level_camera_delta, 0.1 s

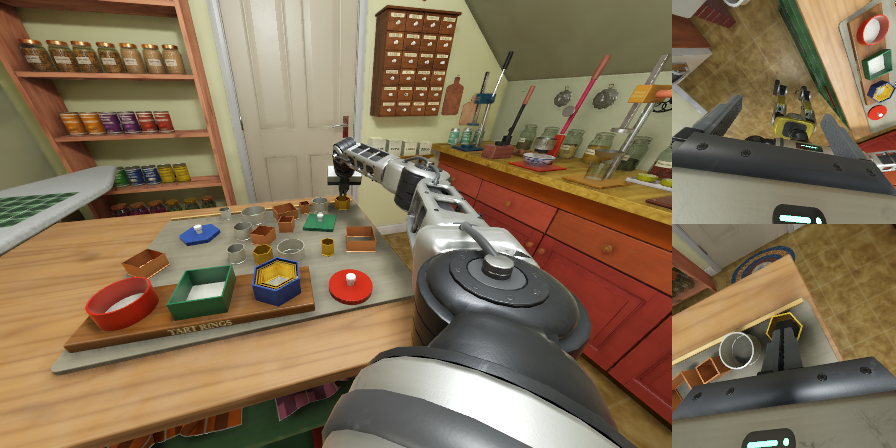R 26 304 774, -1 82 57, 100 0 2, 3. L -367 -69 -70, 0 100 0, 51 0 86, 110. Base. Head -59 30. Camera 387, 0 49 87, 100 0 0

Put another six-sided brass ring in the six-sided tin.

R499514508500500500503 L500500500 E500500
